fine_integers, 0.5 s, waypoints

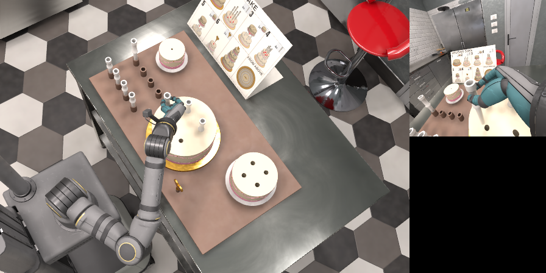R 478 89 278, 11 83 -55, 99 -13 1, 6, tips 13 25 104, 13 50 105, 5 37 53. Base. Camera 129 -463 1570, 27 28 -92, 83 -54 8
47778,8916,27758,-17430,-15346,-9515,582,1306,2519,10424,1309,5000,10540,541,3721,5344,0,0,0

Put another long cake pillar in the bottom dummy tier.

47829,8204,20751,-17479,-15420,-9434,0,1361,3495,10186,1453,4011,10222,535,3720,5331,5,-15,-6
